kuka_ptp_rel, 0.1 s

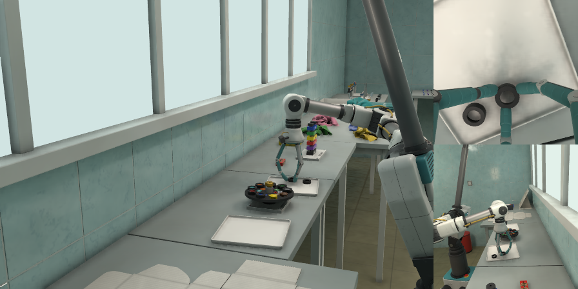R joints 125 68 -92 96 -83 102 -112, 575 -354 843, 0 0 -100, 78 -63 0, 26, tips 0 -18 199, 18 11 199, -17 10 199. Torso joints 129. Base. Camera -80 1295 1361, 51 -84 -21, -86 -51 -2

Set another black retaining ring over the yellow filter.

PTP_REL {A1 1.15, A2 -1.63, A3 -0.24, A4 1.17, A5 1.32, A6 0.14, A7 5.04}
GRIP(11.8)
